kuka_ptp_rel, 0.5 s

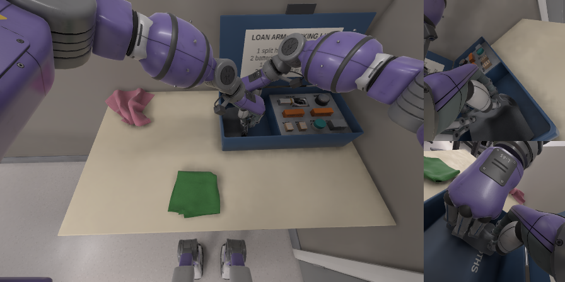R joints 101 35 -91 67 117 -59 -71, 562 -121 839, 0 -1 -100, 0 100 -1, 0, tips 17 37 125, 22 52 126, 5 51 125, -12 47 122. L joints 123 5 -129 81 -45 20 133, 483 -122 839, 5 -1 -100, 0 100 -1, 0, tips 15 -39 125, 21 -55 125, 3 -53 127, -13 -47 122. Torso joints 421. Base. Head 0 60. Camera 157 0 1285, 50 0 -87, 0 -100 0

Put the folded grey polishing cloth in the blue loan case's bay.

R: PTP_REL {A1 -1.05, A2 0.63, A3 -1.71, A4 -2.93, A5 1.26, A6 0.07, A7 -4.15}
L: PTP_REL {A1 -4.84, A2 -3.13, A3 1.39, A4 -5.61, A5 0.12, A6 -0.21, A7 -1.81}
SET_torso({t1 1.0})
